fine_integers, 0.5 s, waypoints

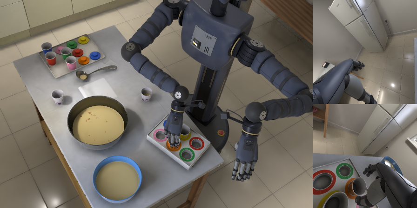R 482 164 102, 0 0 -100, 87 50 0, 68, tips 15 5 124, 24 88 125, 6 89 125, -10 40 66, -21 39 59. L 540 471 337, 0 0 -100, -85 -52 0, 96, tips 15 12 123, 21 -106 124, 4 -106 125, -13 -107 122, -28 -104 102. Base. Camera 1257 581 1522, -49 -34 -80, -66 75 8
48221,16406,10225,15663,27190,-27,6777,1515,543,12423,2417,8789,12496,647,8851,12514,-1006,4015,6583,-2147,3851,5904,53952,47131,33704,-27377,15375,-66,9600,1505,1198,12309,2111,-10565,12424,396,-10619,12530,-1255,-10691,12154,-2815,-10437,10222,0,0,0

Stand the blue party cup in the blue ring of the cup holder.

48794,11258,14355,16328,26764,-8,6774,1434,561,12421,2414,8809,12495,643,8870,12515,-1010,4014,6590,-2096,3857,5852,53974,47121,33745,-27375,15374,-64,9600,1502,1197,12309,2112,-10565,12424,396,-10619,12530,-1256,-10691,12154,-2817,-10437,10222,8,0,-2
